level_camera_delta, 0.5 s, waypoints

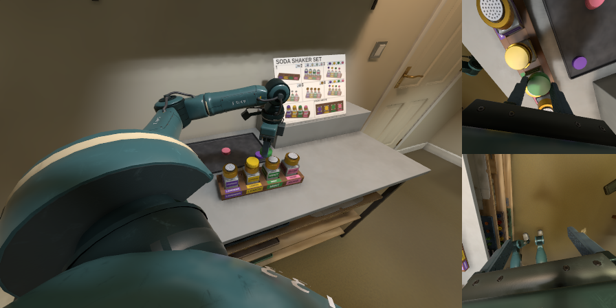R 522 230 26, 0 100 0, 59 0 -81, 110. L 131 353 447, 1 100 0, 37 0 93, 45. Base. Head 54 40. Camera 510, 0 64 77, 100 0 0

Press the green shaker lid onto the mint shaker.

R500500500 L508505495498500494490 E499500
